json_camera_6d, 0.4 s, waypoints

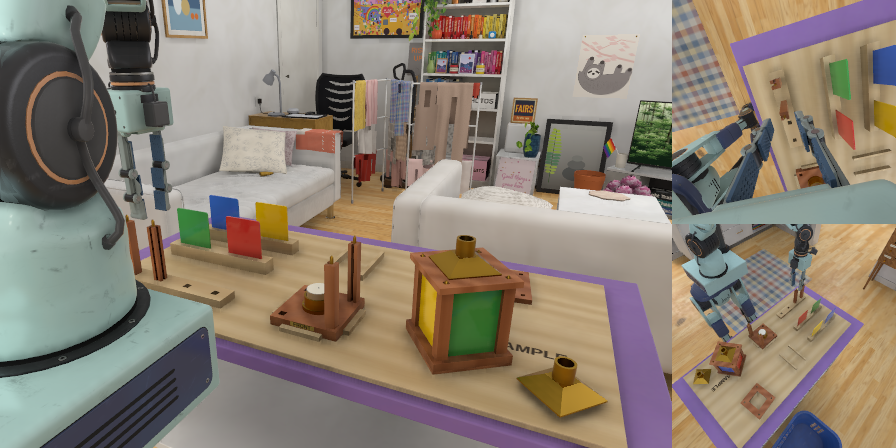R -312 -37 794, 0 94 34, 42 -31 85, 40. Base. Camera 406, 0 -94 -34
{"arm": {"position": [-0.312, -0.037, 0.794], "rotation": [-0.907, -0.142, 0.397, 0.422, -0.309, 0.853], "gripper": 0.040}, "base": [0.000, 0.000, 0.000]}

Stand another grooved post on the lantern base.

{"arm": {"position": [-0.312, 0.011, 0.813], "rotation": [-0.907, -0.145, 0.394, 0.420, -0.310, 0.853], "gripper": 0.040}, "base": [0.000, 0.000, 0.000]}
